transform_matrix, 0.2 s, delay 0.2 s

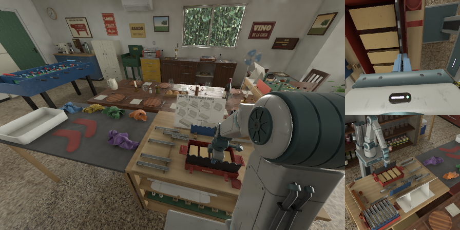R 413 18 147, 1 1 -100, -100 3 -1, 4. Base. Camera 9 167 726, 79 16 -59, 20 -98 0
matrix: -0.025 -1.000 0.010 0.413 -1.000 0.025 0.006 0.018 -0.006 -0.010 -1.000 0.147; gripper: 0.004
base: 0.000 0.000 0.000

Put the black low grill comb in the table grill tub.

matrix: -0.025 -1.000 0.007 0.413 -1.000 0.025 -0.001 0.019 0.001 -0.007 -1.000 0.140; gripper: 0.000
